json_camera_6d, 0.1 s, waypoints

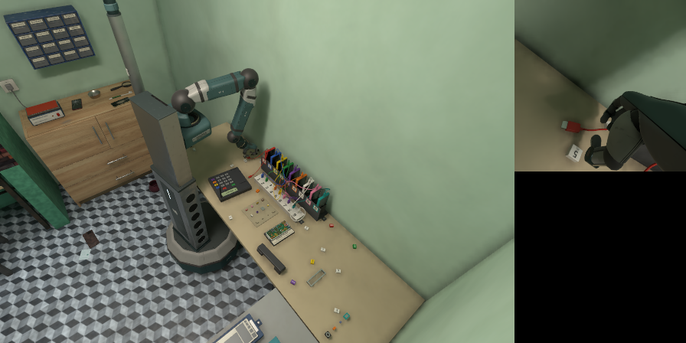R -41 -97 1759, 1 72 69, 90 -30 30, 15, tips 17 26 107, 17 68 108, 7 43 74. Base. Camera 1249, 1 -69 -73
{"arm": {"position": [-0.041, -0.097, 1.759], "rotation": [-0.426, -0.626, 0.654, 0.905, -0.299, 0.304], "gripper": 0.015, "thumb": [0.017, 0.026, 0.107], "index": [0.017, 0.068, 0.108], "middle": [0.007, 0.043, 0.074]}, "base": [0.000, 0.000, 0.000]}

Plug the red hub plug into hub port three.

{"arm": {"position": [-0.050, -0.098, 1.775], "rotation": [-0.426, -0.619, 0.659, 0.904, -0.303, 0.301], "gripper": 0.016, "thumb": [0.017, 0.025, 0.107], "index": [0.017, 0.068, 0.108], "middle": [0.007, 0.044, 0.073]}, "base": [0.000, 0.000, 0.000]}
